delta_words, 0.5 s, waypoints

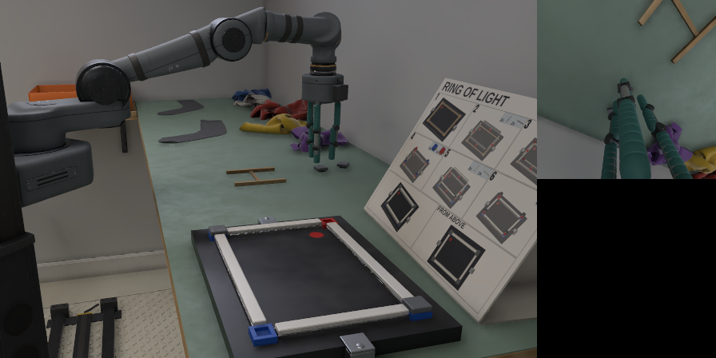R 132 336 1282, 0 100 0, -99 0 -15, 44. Base. Camera 381, 0 30 95, 100 0 0

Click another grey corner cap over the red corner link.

R right 3 down 24 near 2 tipaway 0
